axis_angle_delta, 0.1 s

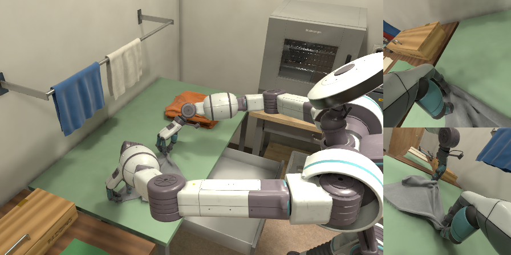R 857 -218 842, 12 18 -98, 53 82 22, 1, tips 22 39 154, 30 61 154, 8 60 154. L 887 122 827, -15 -19 -97, -59 -77 25, 26, tips 21 -34 153, 30 -81 154, 6 -82 154. Base. Camera 171 953 1938, 34 -75 -57, -91 -42 1

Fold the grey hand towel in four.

right position: 0.0 0.0 -0.2; rotation: -0.51 0.85 0.15 0.1; gripper: 0.0; thumb: 0.3 3.3 -1.2; index: -0.2 -2.0 -0.9; middle: -0.1 -0.9 -0.5
left position: 0.2 0.4 -0.4; rotation: 0.48 0.11 0.87 0.2; gripper: 3.0; thumb: 0.0 0.1 0.0; index: 0.0 -0.5 0.1; middle: 0.0 -0.1 0.1
base: 0.0 0.0 0.0
